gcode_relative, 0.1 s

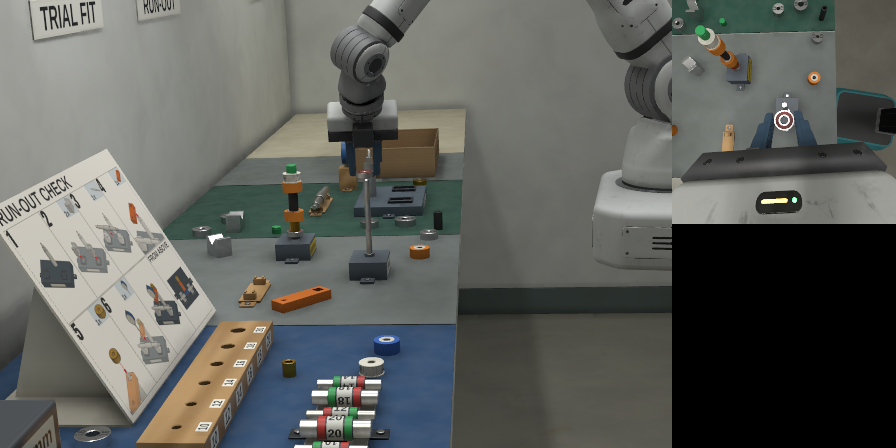R 541 120 193, 13 -48 -87, -97 -25 -1, 29. Camera 87 1788 514, 28 -93 -23, -96 -28 -5

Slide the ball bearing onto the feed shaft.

G91 G1 X1.0 Y-5.2 Z-2.1 A-0.1 B0.0 C0.1 S0.0
